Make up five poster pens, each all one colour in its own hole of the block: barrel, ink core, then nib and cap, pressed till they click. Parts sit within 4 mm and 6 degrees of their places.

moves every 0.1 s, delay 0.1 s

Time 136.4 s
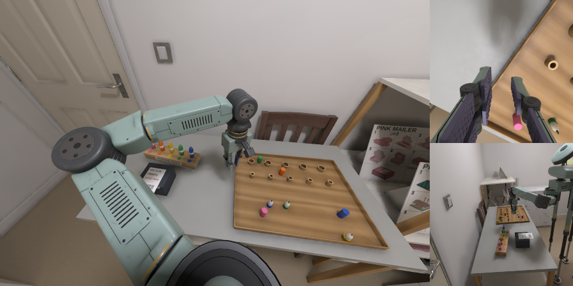C543 R522610331500600500592500539024e439558303

R548506474500514499500
R548506475500514499500
R548506475499513499500
R547506475499513500500
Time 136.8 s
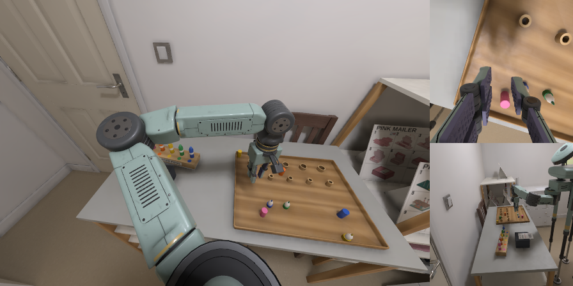C543 R543613320500600501598500519024e455556315

R547506475500514500500
R548506475500514499500
R549507474500514499500
R547506475500513499500
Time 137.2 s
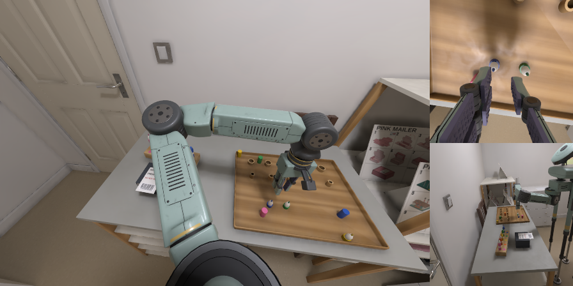C543 R563615309499600500600501499024e477555325

R548506474500514499500
R547506475500514499500
R548507475500514499500
R549507475500514500500
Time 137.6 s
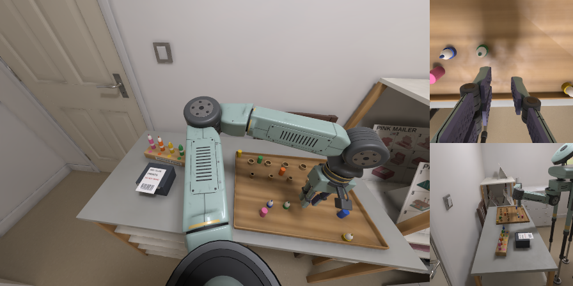C543 R583618298500600500598500478024e501556328

R549507474500514500500
R548509474500513499500
R545512476500513499500
R535514482500508499500
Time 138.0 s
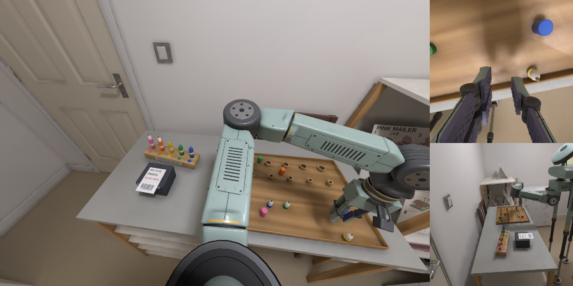C543 R604622287499600500591501459024e525558326

R523514488500503499500
R511509495
hold
R500500501
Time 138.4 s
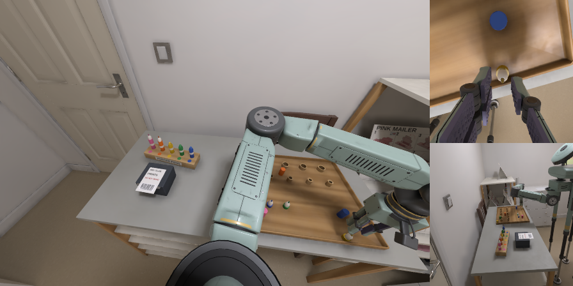C543 R612626282500600500589500455024e532561324

hold
R500503500
R500516501
R501530502500500500497
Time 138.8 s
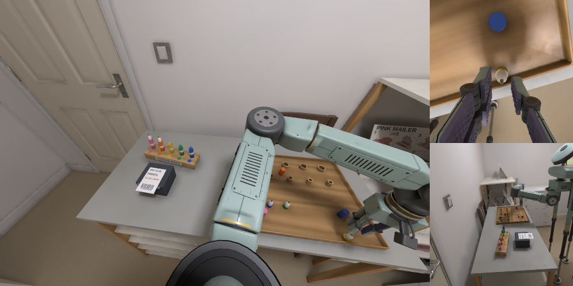C543 R612627283500600500589500455024e532562324

R500529500
R499518497
R499508497
hold
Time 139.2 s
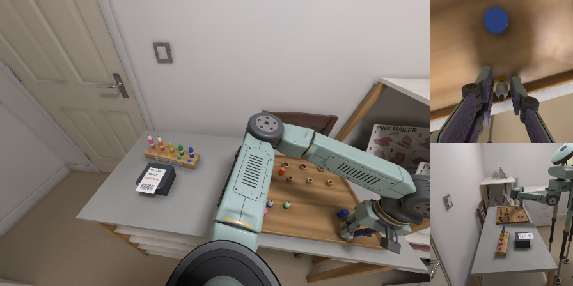C543 R612638282500600500589500455021e533566325

hold
R499500501500500500487
hold
R500500500
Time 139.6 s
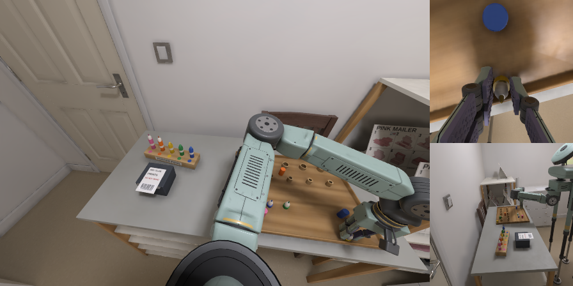C543 R612638282500600500589500455017e533566325

hold
hold
hold
hold
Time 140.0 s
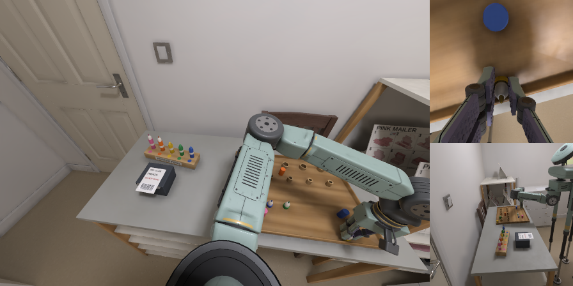C543 R612638282500600500589500455015e533566325

hold
R498486501
R493472504500499500500
R481465511500494500500
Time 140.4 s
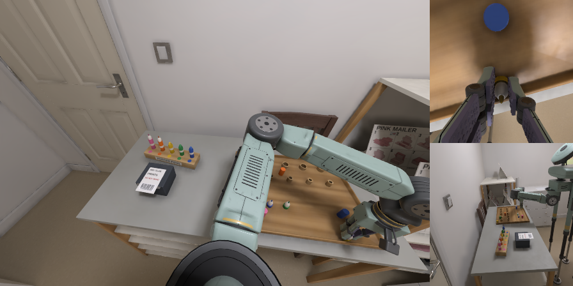C543 R611634283500600500589500455015e531563325

R468468517500488500500
R459475522499486500500
R454482525499485501500
R452488527500485501500
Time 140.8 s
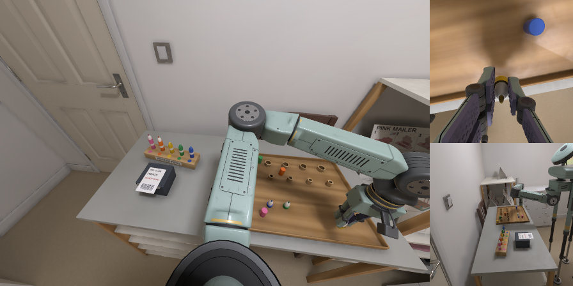C543 R597622290501600500595499470015e511557328

R451491527500485501500
R450493527500485501500
R451494527500485501500
R451494527500486501500
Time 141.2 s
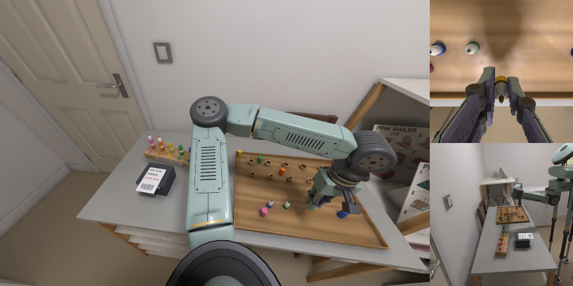C543 R577618302501600500600499492015e486555327

R451493527500486501500
R451493527500485500500
R450494528500485500500
R452494526500486501500
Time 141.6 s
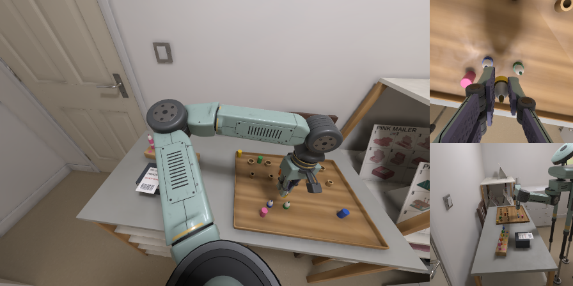C543 R556615314501600500599499514015e462556319

R452493527500485501500
R451493527500485501500
R451494527500485501500
R451494527500485501500
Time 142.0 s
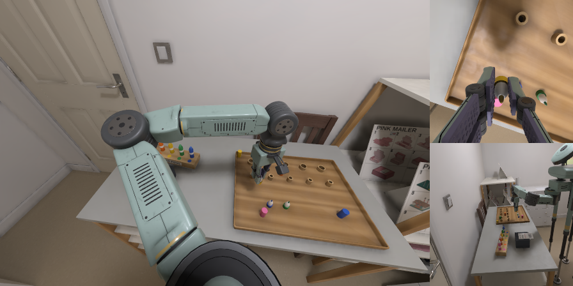C543 R535612325501600500594499535015e444557307

R452493527500486500500
R452493527500486500500
R452493527500486501500
R451493527500485501500
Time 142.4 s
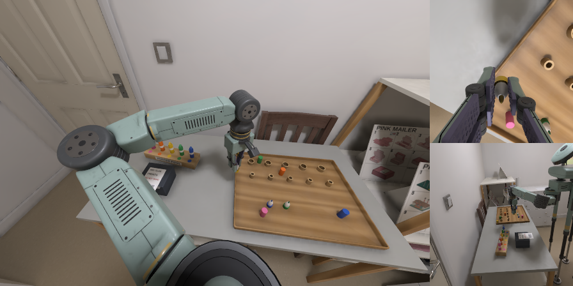C543 R514609337501600500584499554015e432558296

R451494527501485501500
R451494527501485501500e488497480
R451493527500485501500e490497483
R451493527500485500500e493497487
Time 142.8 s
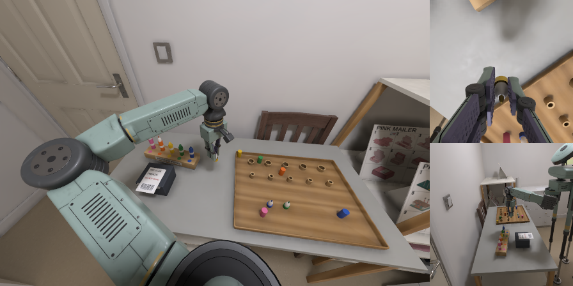C543 R493606349500600500570500571015e427558288

R452494527500486500500
R452494527501486501500
R452493527501485501500
R452493527500485501500
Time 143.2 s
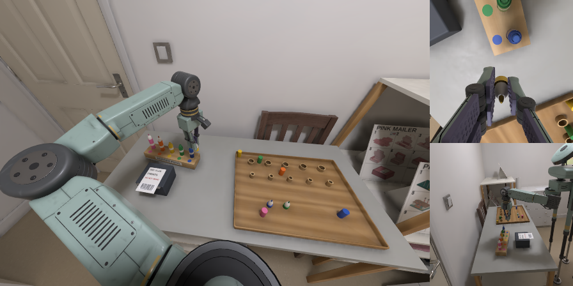C543 R473603360501600500554500584015e425558285

R451494528500485501500
R452496527501486501500
R453497526501487501500
R463501522501492501500
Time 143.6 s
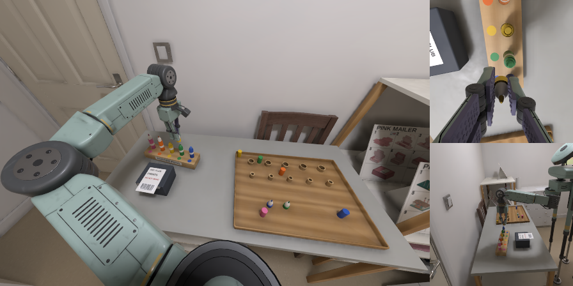C543 R452601372501600499534500594015e427557287

R474505516
R487504508
R496501503500500500500
hold
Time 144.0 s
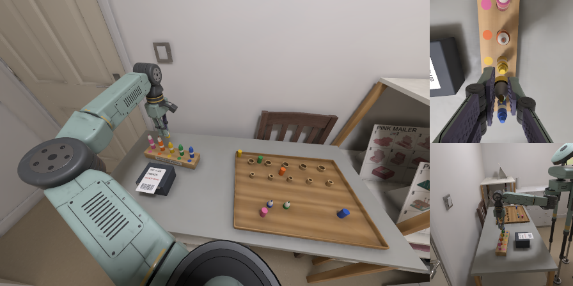C543 R442602377500600500529500596015e428558290

hold
R501509500
R501519501
R501526501
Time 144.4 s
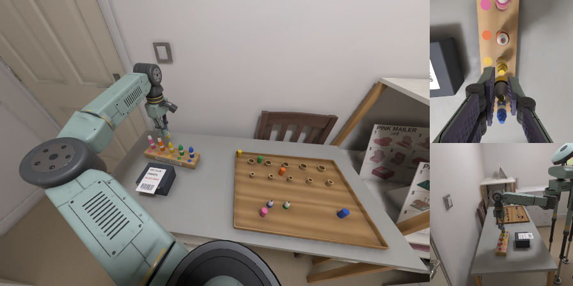C543 R442604377500600500529500596015e427560290

R501527501
R500522500
R500516500
R501512500
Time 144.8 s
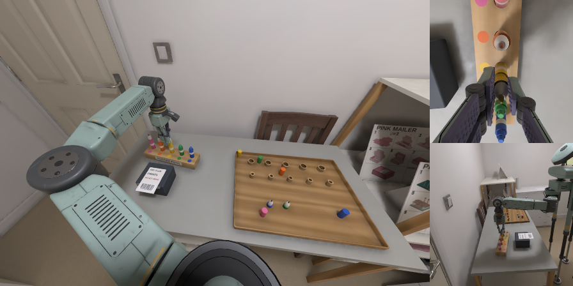C543 R442615377500600500529500596015e426565289

R500510500
R500512500
R500514500
R500514500
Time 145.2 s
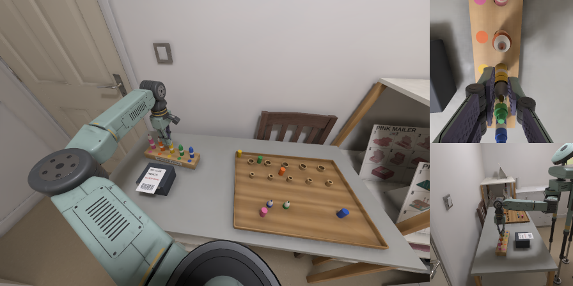C542 R442616378501600500529500596015e426566290

hold
hold
R499508500
R499504500
R499502500
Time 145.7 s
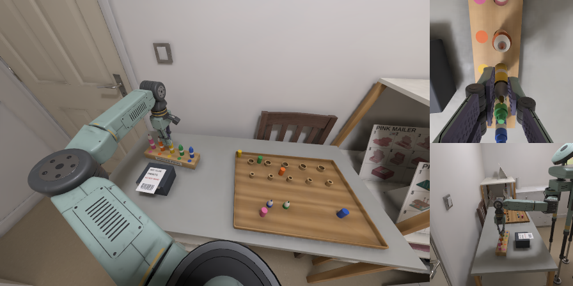C543 R442616378501600500529500596015e426565290

R500501500500500501515
hold
hold
hold
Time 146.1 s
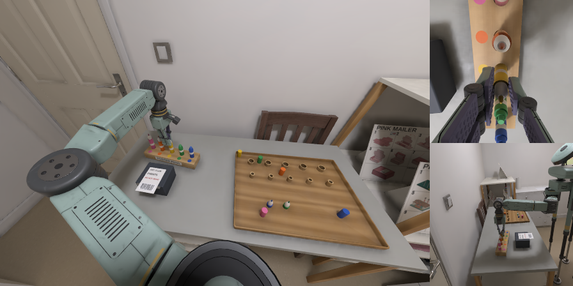C543 R443616377500600500529500596024e426565289

hold
hold
hold
hold
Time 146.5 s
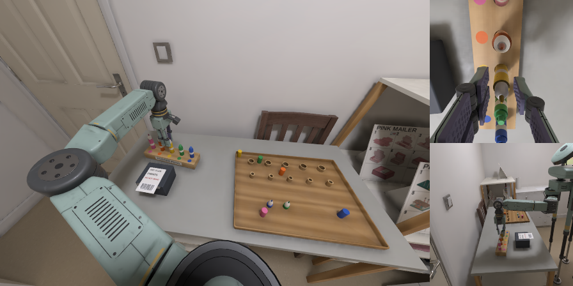C543 R443616377500600500529500596030e426565289

R500487500
R501472500
R506461497
R514462492
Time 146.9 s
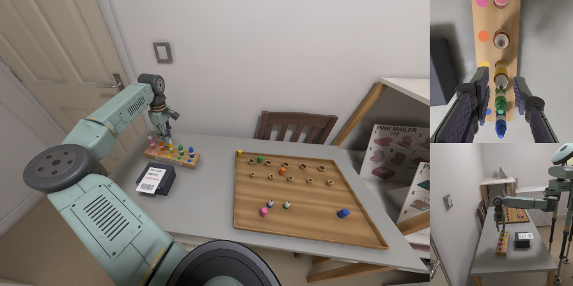C543 R443607377500600500529500596030e427560289

R529475485
R541492478
R547504475
R548507475
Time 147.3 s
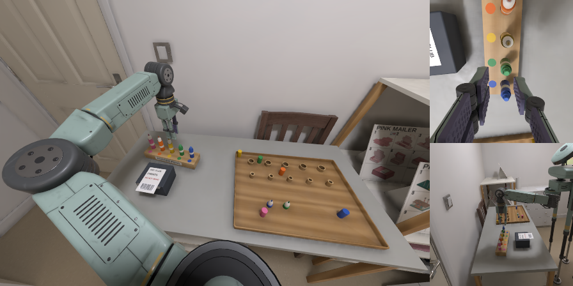C543 R459601369499600501529500596030e426556286

R548508475
R548509474
R548510474
R548510475
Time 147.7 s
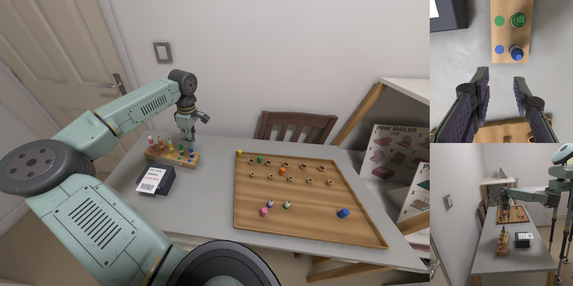C543 R479604358499600501529500596030e426555285

R548510475
R548509475
R547509475
R547509475
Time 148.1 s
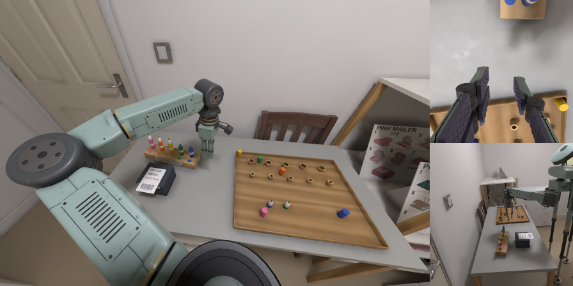C543 R499608347499600501529500596030e430554290

R547509475
R547509476
R548509475
R547509475
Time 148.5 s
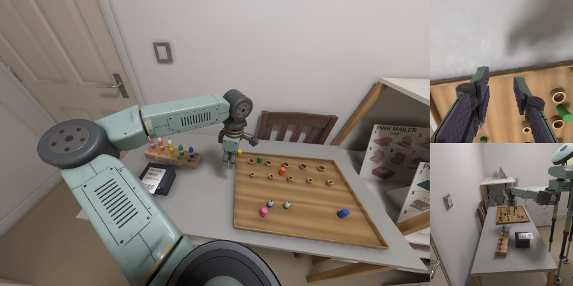C543 R520612336499600500529500596030e437551299

R546509476
R547509475e529510531
R548509475e534513533
R548510475
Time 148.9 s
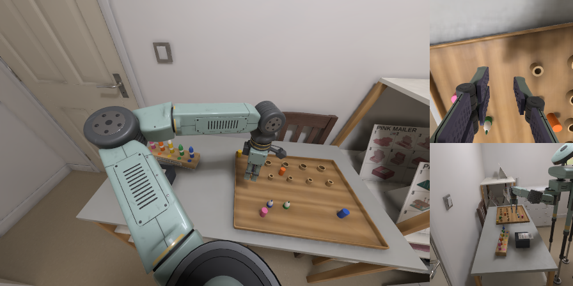C543 R539616325499600500529500596030e451553311

R547510475
R547510475
R546512476
R544514477
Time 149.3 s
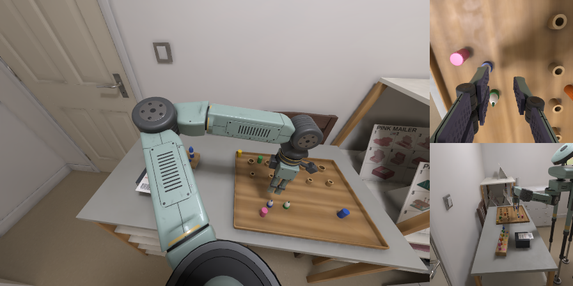C543 R560621314499600500529500596030e470551321

R534515482
R522515488
R510510495
hold
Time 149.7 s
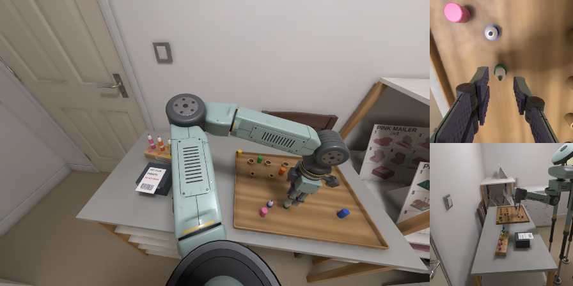C543 R570626308499600500529500596030e482553325

R500500500
hold
R500502500
R500516500
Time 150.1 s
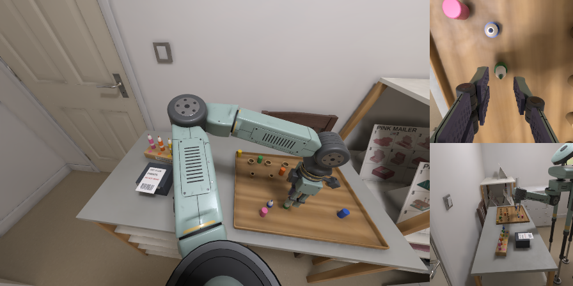C543 R570627309500600500529500596030e482553325

R500529499500500500492
R500527498
R500517499
R500508500
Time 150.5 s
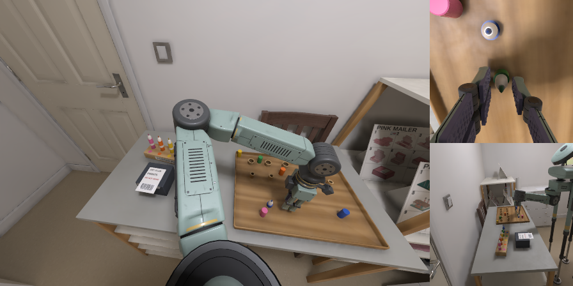C543 R570637308500600500529500596022e484557327

hold
hold
R500500500500500500486
hold
hold
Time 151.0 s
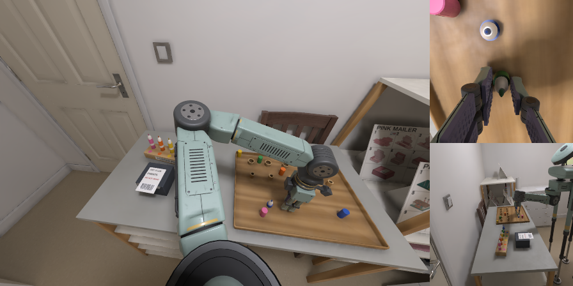C543 R570637308500600500529500596021e484558327

hold
hold
hold
hold
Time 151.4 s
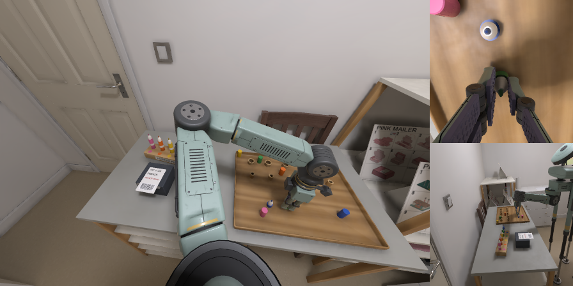C543 R570638308500600500529500596014e484558327

hold
hold
hold
R498487501
R494473504
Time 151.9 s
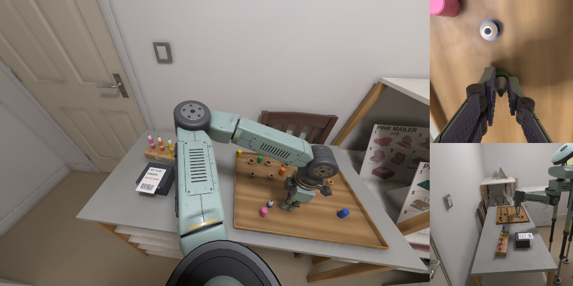C543 R570637308500600500529500596014e483557327

R483466510
R471466516
R461471521
R457478524
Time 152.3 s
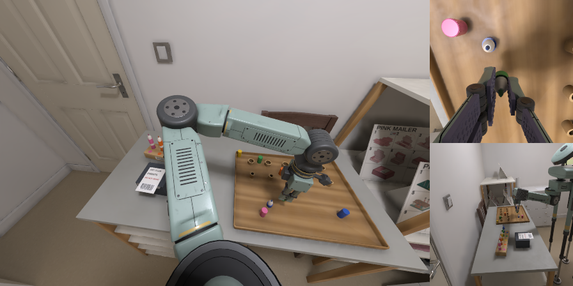C543 R561623313500600500529499596014e469551321

R455485526
R453488527
R453490526
R453491526
